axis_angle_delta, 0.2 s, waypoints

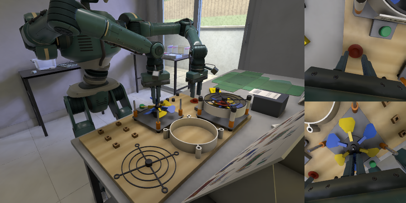R 393 106 95, 1 0 -100, -39 -92 0, 7. L 405 353 60, 0 0 -100, 0 -100 0, 37. Base. Camera 912 -298 394, -73 54 -42, 61 79 -4

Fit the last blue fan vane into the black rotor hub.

right position: 0.0 0.0 -0.5; rotation: 0.88 -0.02 -0.47 0.1; gripper: 0.0
left position: 0.0 0.0 0.0
base: 0.0 0.0 0.0
